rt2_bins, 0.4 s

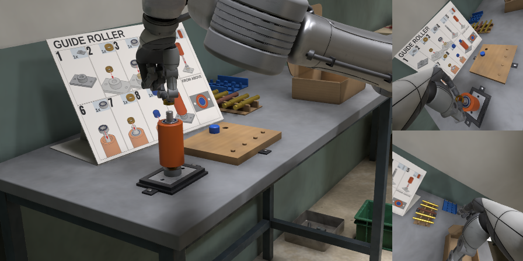R 609 -159 325, 0 0 -100, 98 -18 0, 104, tips 9 -10 133, 25 112 135, 7 113 135, -11 113 131. L 537 412 167, -22 8 -97, -91 34 23, 5, tips 17 -36 123, 19 -66 124, 7 -48 68, -11 -46 60. Camera -243 1112 446, 67 -67 -31, -71 -70 -4

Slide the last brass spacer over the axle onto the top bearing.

0 128 128 128 128 128 128 0 128 128 128 128 128 128 128 128 128 128 128 128 128 128 115 128 128 128 255 128 128 128 128 128 128 128 128 128 128 128 128
